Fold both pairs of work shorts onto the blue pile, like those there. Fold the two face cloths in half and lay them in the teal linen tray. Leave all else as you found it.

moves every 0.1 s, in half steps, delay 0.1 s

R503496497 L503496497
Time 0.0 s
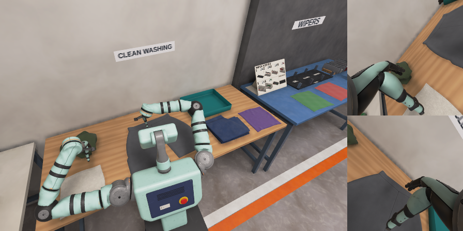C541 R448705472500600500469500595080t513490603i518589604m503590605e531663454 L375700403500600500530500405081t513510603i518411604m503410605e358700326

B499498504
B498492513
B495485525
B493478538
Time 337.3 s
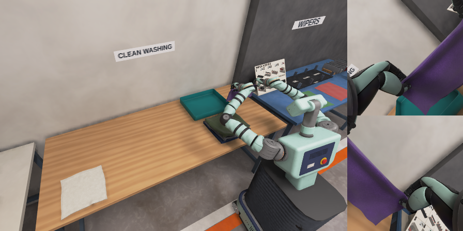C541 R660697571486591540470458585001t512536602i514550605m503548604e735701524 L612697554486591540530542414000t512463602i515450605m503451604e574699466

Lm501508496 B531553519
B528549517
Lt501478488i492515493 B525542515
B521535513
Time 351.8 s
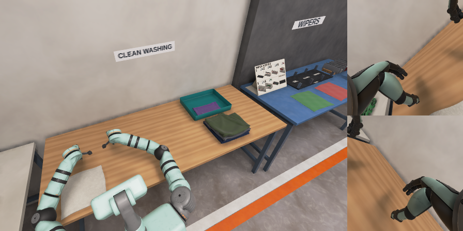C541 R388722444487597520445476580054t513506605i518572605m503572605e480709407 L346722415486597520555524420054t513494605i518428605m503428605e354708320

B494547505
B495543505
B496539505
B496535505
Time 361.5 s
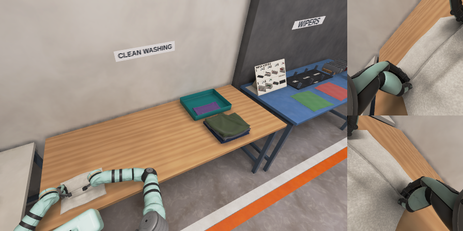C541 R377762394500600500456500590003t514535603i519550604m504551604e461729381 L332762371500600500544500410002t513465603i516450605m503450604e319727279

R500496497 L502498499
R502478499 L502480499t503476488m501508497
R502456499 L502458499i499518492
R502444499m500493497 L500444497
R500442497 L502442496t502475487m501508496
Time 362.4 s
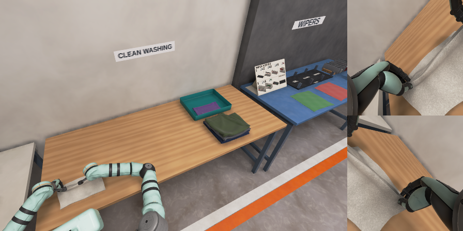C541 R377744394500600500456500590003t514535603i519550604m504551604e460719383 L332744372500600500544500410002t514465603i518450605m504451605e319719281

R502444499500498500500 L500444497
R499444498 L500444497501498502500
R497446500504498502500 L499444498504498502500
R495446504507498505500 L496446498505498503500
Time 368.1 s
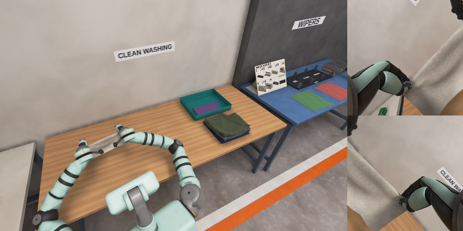C541 R414699443475589538450455574002t512537602i514552605m503551605e504704416 L372700414475589538550545426002t512464603i515449605m504450606e363702320

B502435492
B502433492
B502431491
B502429491
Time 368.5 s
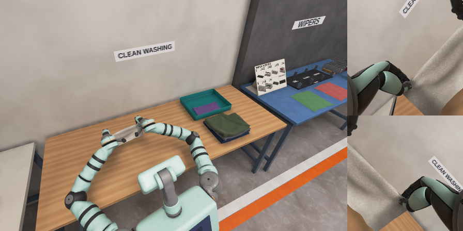C541 R441700461476589538452455575002t512537602i514552605m503551605e531704432 L399700434476589538548545425002t512464603i515449605m504450606e387702340

B502428491
B502427491
B502427491
B502427491
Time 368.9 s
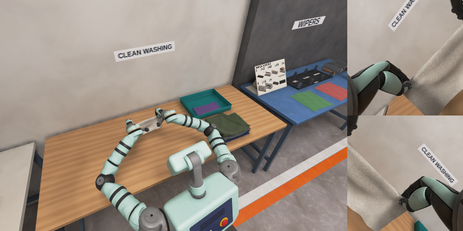C541 R477700484477589539454455576002t512537602i514551605m503551605e569704454 L433700458477589539546545423002t512464603i515449605m504450606e422702367

B502427491
B502427491
B502427491
B502428491
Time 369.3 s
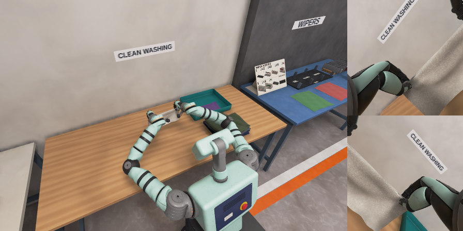C541 R505700500478589540456455578002t512537602i514551605m503551605e592704466 L461700476478589540544545422002t513464603i515449605m504450606e444702382

B502430491
B502432491
B502433492
B502435492
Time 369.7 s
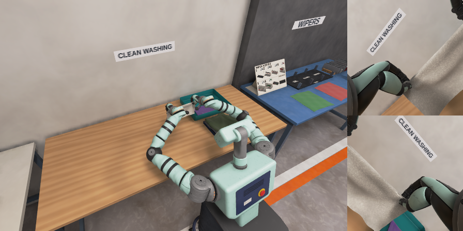C541 R537700518479589540458455579002t512537602i514551605m503551605e623704482 L492700495479589540541545421002t513464603i514449605m504450606e473702402

B502437492
B502440493
B502443493
B502446493
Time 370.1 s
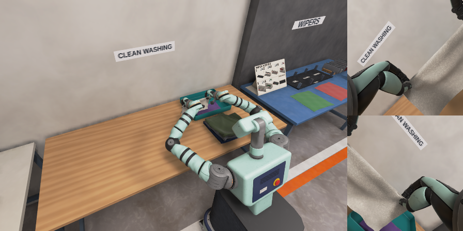C541 R566700534480589541460455580002t512537602i514551605m503551605e651704495 L521700511480589541540545420002t513464603i514449605m504450606e499702418

B501449494
B501452494
B502456495
B502460495
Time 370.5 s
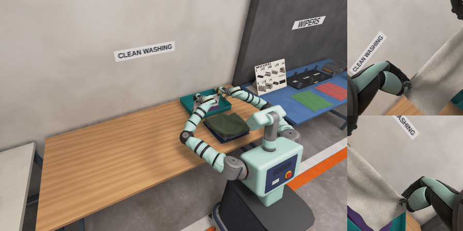C541 R590700545481589541462455581002t511537602i514551605m503551605e674704505 L544700524481589541538545419002t513464603i514449605m504450606e520702432

B501464495
B501469496
B501473497
B500476498
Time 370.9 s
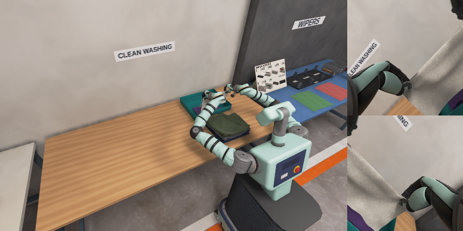C541 R607700554481589541463455581002t511537602i514551605m503551605e690704512 L561700533481589541537545419002t513464603i514449605m504450606e535702441

B500481498
B501486498
B501490499
hold
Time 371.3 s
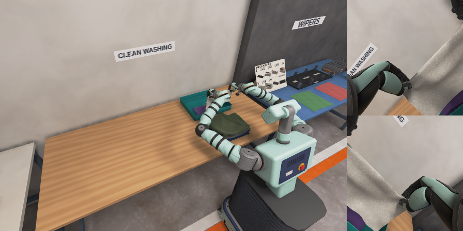C541 R616699558481589541464455581002t511537602i514551605m503551605e699704515 L570700537482589542536545419002t513464603i514449605m504450606e544702445

hold
hold
hold
hold
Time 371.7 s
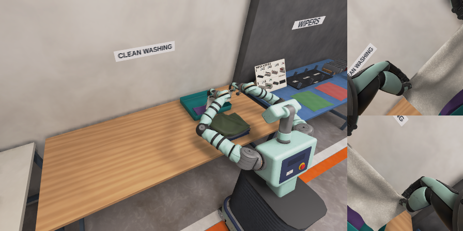C541 R616699558482589542463455581002t511537602i514551605m503551605e700704516 L570700537482589542536545419002t513464603i514449605m504450606e545702446

hold
hold
hold
hold
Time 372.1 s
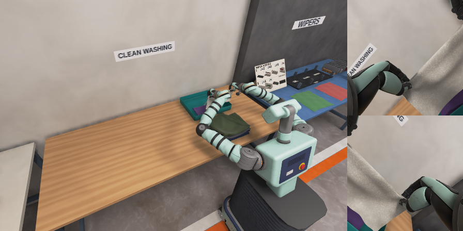C541 R616700558482589541464455581002t511537602i514551605m503551605e700704516 L570700538482589542536545419002t513464603i514449605m504450606e545702446

hold
hold
hold
hold
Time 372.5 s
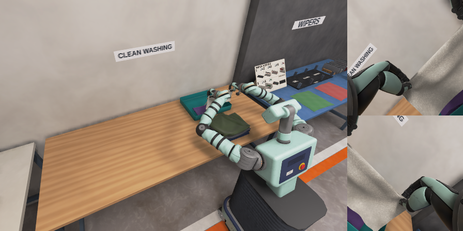C541 R616700558482589541463455581002t511537602i514551605m503551605e700704516 L570700537482589542536545419002t513464603i514449605m504450606e545702446

hold
hold
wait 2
B501500500
B508502499
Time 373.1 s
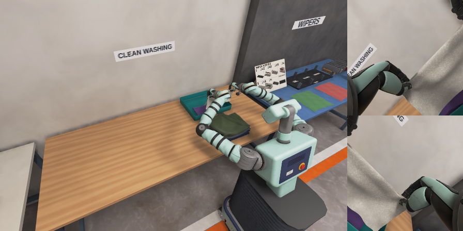C541 R616700558482589541463455581002t511537602i514551605m503551605e700704516 L570700537482589542536545419002t513464603i514449605m504450606e545702446

B520504498
B532507498
B541509497
B544510496
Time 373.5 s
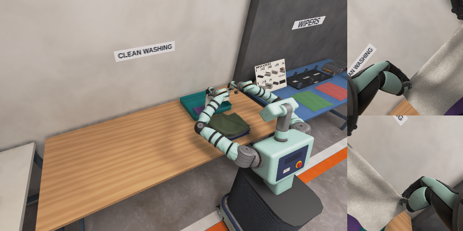C541 R611699567482589542464455582002t511537602i514551605m503551605e693704526 L565700546482589542536546418002t513464603i514449605m504450606e537702458

B541509497
B533507498
B521505498
hold
